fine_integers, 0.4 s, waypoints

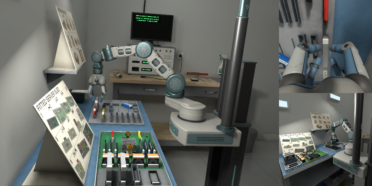R 588 -281 81, 0 0 -100, 70 -71 0, 42, tips 0 -30 158, 30 0 157, 0 31 158, -30 0 158. Base. Camera 513 1277 486, -12 -97 -22, -99 11 7
58847,-28145,8095,29030,11920,-13,4247,0,-3047,15784,3040,0,15694,0,3100,15808,-2979,0,15769,0,0,0

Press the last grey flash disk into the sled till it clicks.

58879,-28133,7819,29028,11915,1,3350,0,-2447,15784,2640,0,15794,0,2400,15808,-2379,0,15769,1,0,1
